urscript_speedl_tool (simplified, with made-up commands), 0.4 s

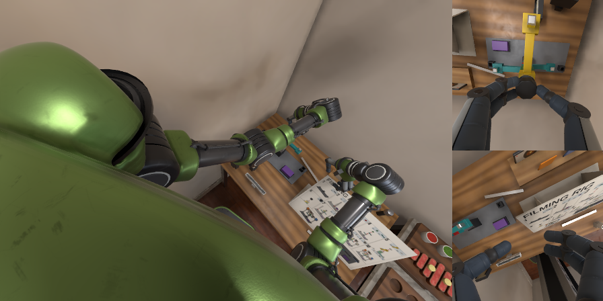R 463 709 207, 8 100 1, 32 -2 -95, 46, tips 0 -32 129, 12 31 131, -12 31 131. L 352 729 471, 0 100 0, -61 0 79, 25, tips 0 21 144, 12 -21 146, -12 -22 146. Base. Camera 1029, 0 90 43, 100 0 0

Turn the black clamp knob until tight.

right: speedl(in_tool([0.000, 0.000, 0.000, 0.00, 0.00, 0.00]), a=5)
right: rq_move(162)
right: set_thumb([0.000, 0.000, 0.000])
right: set_index([0.000, 0.000, 0.000])
right: set_middle([0.000, 0.000, 0.000])
left: speedl(in_tool([-0.003, 0.000, -0.017, 0.00, 0.00, 0.00]), a=5)
left: rq_move(191)
left: set_thumb([0.000, 0.053, 0.018])
left: set_index([0.000, -0.047, 0.014])
left: set_middle([0.000, -0.047, 0.013])
set_base([0.000, 0.000, 0.000])
